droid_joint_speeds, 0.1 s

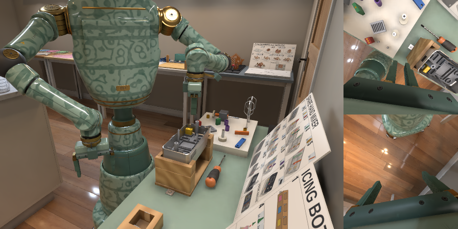R joints 71 25 -119 88 -131 62 -120, 386 -140 774, 0 0 -100, 0 100 0, 110. L joints 35 48 -42 122 107 -133 -12, 369 251 965, 0 0 -100, 92 -40 0, 20. Torso joints 412. Base. Camera 1118 -67 1283, -88 27 -38, 29 96 0

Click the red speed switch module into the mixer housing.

[0.00, 0.00, 0.00, 0.00, 0.00, 0.00, 0.00, 0.00, -0.72, 0.46, 0.33, 0.40, -0.46, 0.63, 0.17, 0.82, -0.001, 0.000, 0.000, 0.00]
